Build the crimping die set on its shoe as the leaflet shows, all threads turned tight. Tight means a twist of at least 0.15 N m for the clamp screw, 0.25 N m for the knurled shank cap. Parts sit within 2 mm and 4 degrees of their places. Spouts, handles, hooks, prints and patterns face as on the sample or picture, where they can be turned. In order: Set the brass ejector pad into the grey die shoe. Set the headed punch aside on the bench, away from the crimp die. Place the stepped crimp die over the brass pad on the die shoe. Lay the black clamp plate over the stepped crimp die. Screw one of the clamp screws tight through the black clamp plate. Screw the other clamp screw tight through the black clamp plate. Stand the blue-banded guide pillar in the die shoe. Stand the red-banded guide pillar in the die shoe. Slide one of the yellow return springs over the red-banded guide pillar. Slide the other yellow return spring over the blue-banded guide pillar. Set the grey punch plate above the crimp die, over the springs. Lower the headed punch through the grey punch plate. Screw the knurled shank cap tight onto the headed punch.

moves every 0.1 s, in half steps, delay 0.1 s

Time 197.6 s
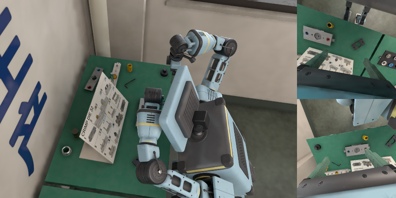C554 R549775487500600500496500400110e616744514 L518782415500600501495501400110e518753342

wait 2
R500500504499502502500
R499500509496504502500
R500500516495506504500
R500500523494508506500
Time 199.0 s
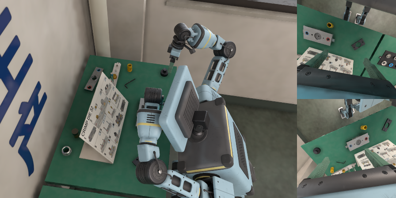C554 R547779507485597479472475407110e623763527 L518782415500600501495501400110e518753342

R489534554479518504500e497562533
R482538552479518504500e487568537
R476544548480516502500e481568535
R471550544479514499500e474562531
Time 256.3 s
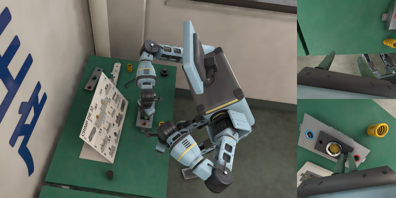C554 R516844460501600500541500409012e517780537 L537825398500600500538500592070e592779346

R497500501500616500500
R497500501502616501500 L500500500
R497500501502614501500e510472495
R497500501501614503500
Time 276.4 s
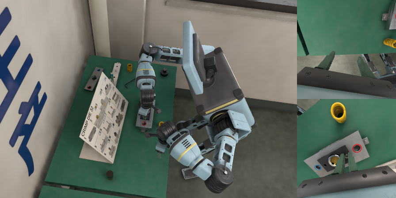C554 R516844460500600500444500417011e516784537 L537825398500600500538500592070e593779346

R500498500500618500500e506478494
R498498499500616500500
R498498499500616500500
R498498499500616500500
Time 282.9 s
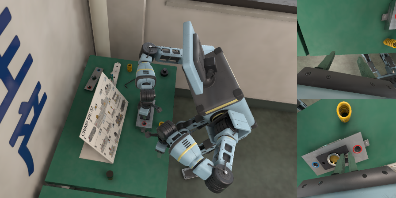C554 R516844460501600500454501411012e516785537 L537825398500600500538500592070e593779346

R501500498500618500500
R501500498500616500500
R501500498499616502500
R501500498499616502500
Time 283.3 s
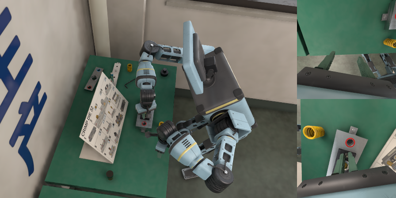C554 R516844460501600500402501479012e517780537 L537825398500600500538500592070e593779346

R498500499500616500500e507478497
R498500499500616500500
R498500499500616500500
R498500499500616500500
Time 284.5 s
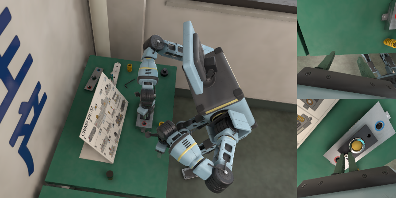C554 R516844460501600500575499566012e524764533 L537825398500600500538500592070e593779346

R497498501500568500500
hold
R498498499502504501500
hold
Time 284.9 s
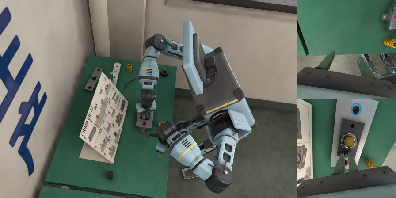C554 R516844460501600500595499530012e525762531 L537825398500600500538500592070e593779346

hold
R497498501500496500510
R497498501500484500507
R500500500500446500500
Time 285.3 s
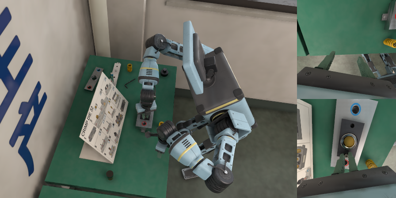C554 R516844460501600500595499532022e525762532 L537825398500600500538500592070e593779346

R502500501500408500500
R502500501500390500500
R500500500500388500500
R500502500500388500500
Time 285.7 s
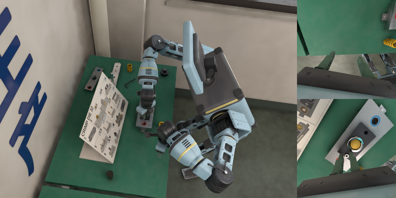C554 R516844460500600500554500584019e521768534 L537825398500600500538500592070e593779346

R500502500500388500500e489524507
R500500500500388500500
R500500500500386500500
R500500500500386500500
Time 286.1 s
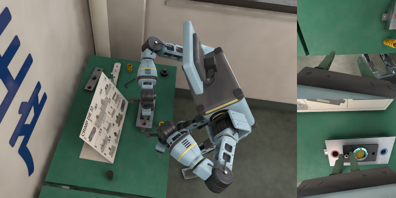C554 R516844460500600500472500596019e519774536 L537825398500600500538500592070e593779346

R500500500500388500500e492522502
R500500500500388500500
R500500500500388500500
R500500500500388500500e496514500
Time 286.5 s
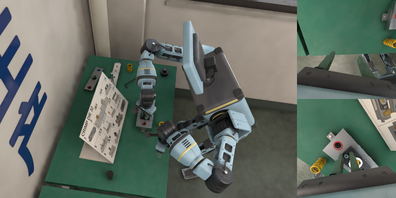C554 R516844460500600500409500543019e517779537 L537825398500600500538500592070e593779346

R500502500501386498500
R500500500500386500500
R500500500500388500500
R500500500500388500500
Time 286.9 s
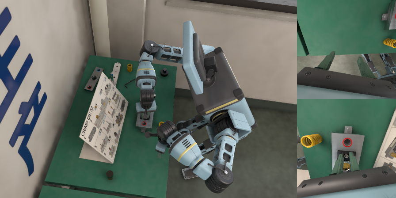C554 R516844460500600500408500460019e516783537 L537825398500600500538500592070e593779346

R500502500500386500500e497514498
R500500500500386500500
R502500501500386500500
R502502501501388498500
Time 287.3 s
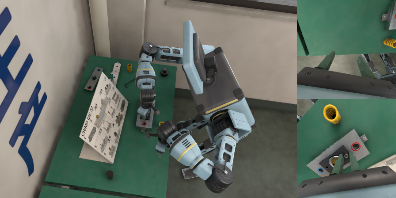C554 R516844460500600500470500405019e515786538 L537825398500600500538500592070e593779346

R500500500500388500500
R500500500500386500500e498510499
R500500500500386500500
R500500500500388500500
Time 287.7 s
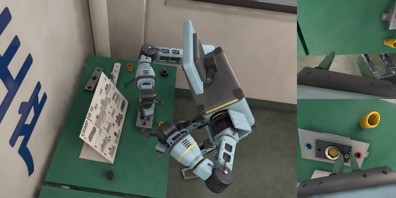C554 R516844460500600500552500415019e515789538 L537825398500600500538500592070e593779346

R500500500500396500500
R500500500500434500500
R500500500500476500500
hold
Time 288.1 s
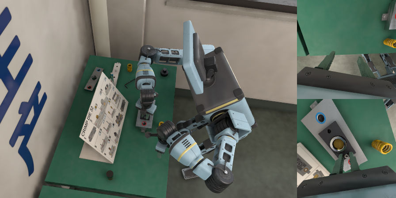C554 R516844460500600500591500460019e514791538 L537825398500600500538500592070e593779346

hold
R500500500500504500481
R500500500500514500500e501490498
R500500500500550500500
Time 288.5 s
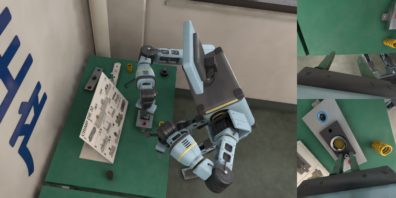C554 R516844460500600500591499458012e514790538 L537825398500600500538500592070e593779346

R498500499500588500500
R498500499500604500500
R500500500500608500500e503486499
R500500500500608500500
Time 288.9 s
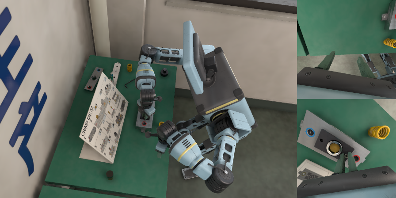C554 R516844460500600500547500412011e515788537 L537825398500600500538500592070e593779346

R500500500500608500500
R500500500500608500500
R500500500500608500500e504482498
R500500500500608500500
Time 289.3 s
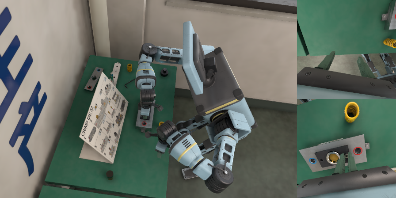C554 R516844460501600500468500405011e515785537 L537825398500600500538500592070e593779346

R500500500500608500500
R500500500500608500500
R500500500500608500500e505478499
R498498499500610500500
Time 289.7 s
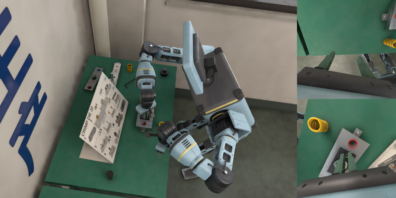C554 R516844460500600500409500458011e516782537 L537825398500600500538500592070e593779346

R498498499500610500500
R498498499500608500500
R498498499500608500500
R498498499500608500500e509474493
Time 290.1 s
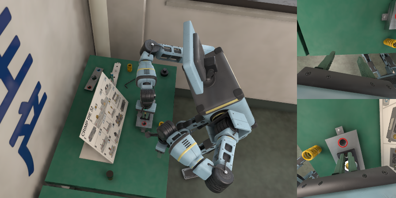C554 R516844460501600500407501537011e517779537 L537825398500600500538500592070e593779346

R498498499502610501500
R498498499502610501500
R500498500500610500500
R502498501499610502500
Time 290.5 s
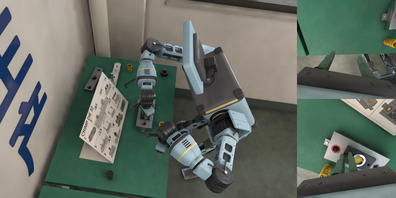C554 R515844460501600500463500593012e519774536 L537825398500600500538500592070e593779346

R501498498499602502500e511474493
R501498498500562500500
R501498498500524500500
hold
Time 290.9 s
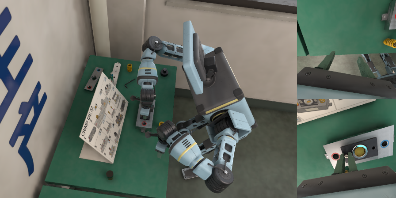C554 R516844460500600500520500598011e521770535 L537825398500600500538500592070e593779346

hold
R501498498498532499500
R499498497498562499500
R498498499500574500500
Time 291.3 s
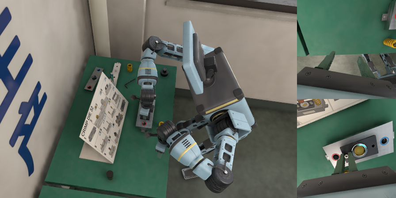C554 R516844460500600500535500593012e521769534 L537825398500600500538500592070e593779346

R499498497500570500500
R499498497500544500500e509484493
hold
hold
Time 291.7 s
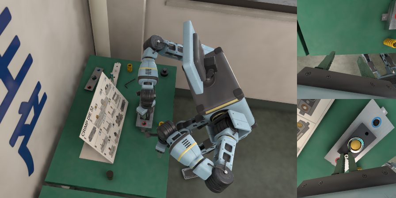C554 R516844460501600500569499572011e523766533 L537825398500600500538500592070e593779346

R499498497500500500516
hold
R498500499500498500500
R500500500
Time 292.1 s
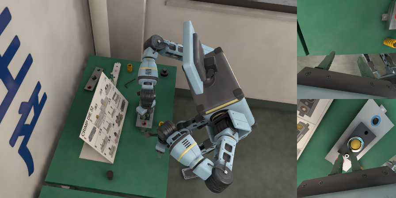C554 R516844460501600500570499572027e523766533 L537825398500600500538500592070e593779346

hold
hold
hold
R499488502
R497478505500498500500
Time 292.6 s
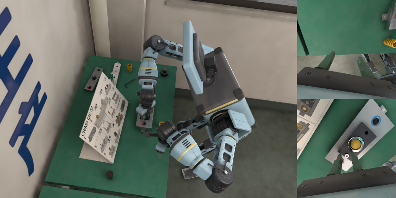C554 R516844460501600500569499572027e523766533 L537825398500600500538500592070e593779346

R491476515500492500500
R483482532500486500500
R472488553500478500500
R461494572500470500500
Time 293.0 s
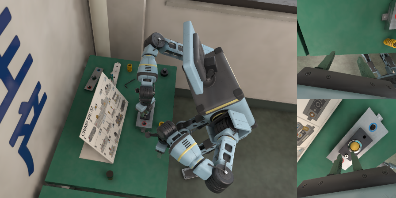C554 R513839465500600500563500577027e522765541 L537825398500600500538500592070e593779346

R453498586500464500500
R451500589500460500500
R450500591500460500500
R450500591502460501500e508514575
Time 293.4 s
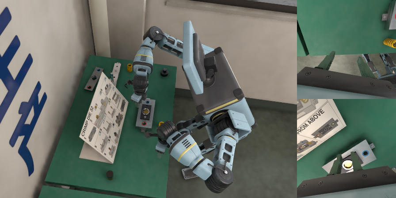C554 R503838483500600500539500592027e522769559 L537825398500600500538500592070e593779346

R450498591502460501500e512514570
R450498591502460501500e513518568
R449498593500460500500e515520565
R450500594501460498500
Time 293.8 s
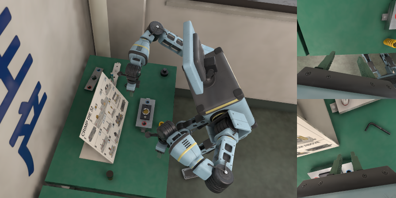C554 R492838503500600500510500599027e525773575 L537825398500600500538500592070e593779346

R452500592500460500500
R450498591500460500500
R450496591502460501500
R451498589502460501500
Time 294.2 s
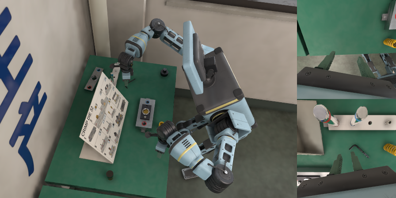C554 R481838524500600500480500598027e528778586 L537825398500600500538500592070e593779346

R453498590500460500500e513512529
R450496591500460500500e513508524
R454496584502462501500
R459500576502466501500
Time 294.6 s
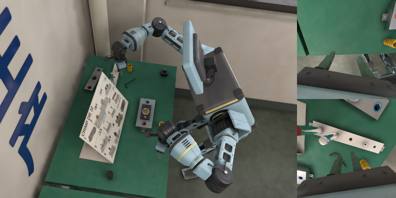C554 R470837544500600500453500588027e531781591 L537825398500600500538500592070e593779346

R469506556500474500500
R479514539500482500500
R489522519
R497524505
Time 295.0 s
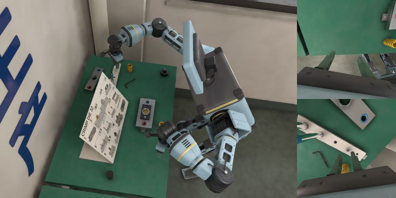C554 R464839555500600500438500578027e531784593 L537825398500600500538500592070e593779346

R500518500
hold
hold
hold
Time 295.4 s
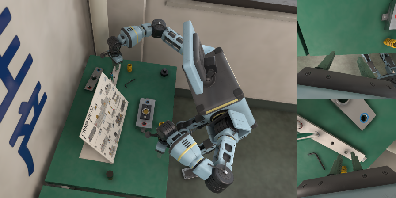C554 R464842555500600500438500578027e531785593 L537825398500600500538500592070e593779346

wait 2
R501512498
R500524496
R499528497
R501524498
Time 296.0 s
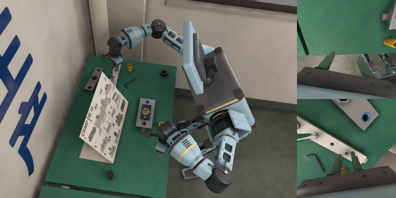C554 R464846554500600500438500578027e530786593 L537825398500600500538500592070e593779346

R500520500
R500518500
hold
hold
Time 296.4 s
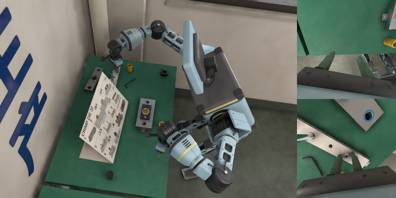C554 R464850554500600500438500578027e530788593 L537825398500600500538500592070e593779346

R500500500
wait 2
R500500500500498500473
hold
R500500500500500500500
hold
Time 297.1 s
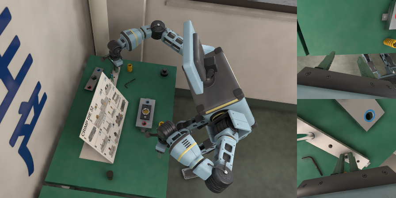C554 R464850554500600500437500578012e530788593 L537825398500600500538500592070e593779346

hold
hold
R500486500
R501472498500498500500
R505466491500492500500
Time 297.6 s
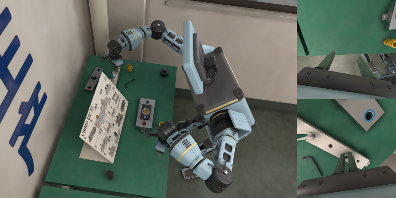C554 R464848554500600500437500578012e531787593 L537825398500600500538500592070e593779346

R511470486500482500500e505478499
R521476473500466500500e502480497
R528484461500450500500e501490498
R532492454500444500500
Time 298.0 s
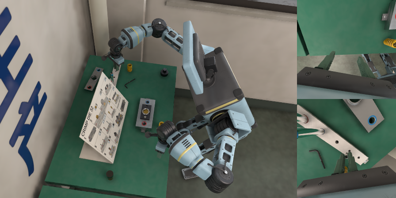C554 R467842550500600500424500564012e531783593 L537826398500600500538500592070e593779346

R534494455500442500500
R535496453501442498500
R535496453501442498500
R533494452498442499500
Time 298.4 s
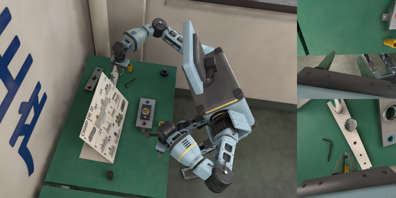C554 R475840540500600501403500525012e531783592 L537825398500600500538500592070e593779346

R535494453498442499500
R535496453500442500500
R536496452500442500500e494490487
R534494451500444500500
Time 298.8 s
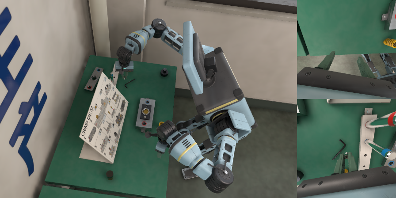C554 R482839529500600500402500481012e530782590 L537825398500600500538500592070e593779346

R534494451500442500500
R535496453501442498500
R535494453499442497500
R536492452498442499500e490492478
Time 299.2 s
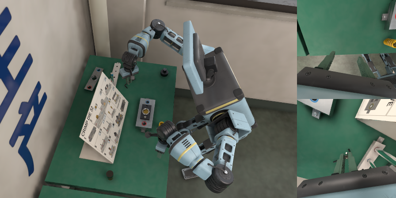C554 R490838519500600500419500441012e527781586 L537825398500600500538500592070e593779346

R536494452500442500500e489490475
R535494453500444500500e489490472
R536494452500444500500
R534494451500442500500
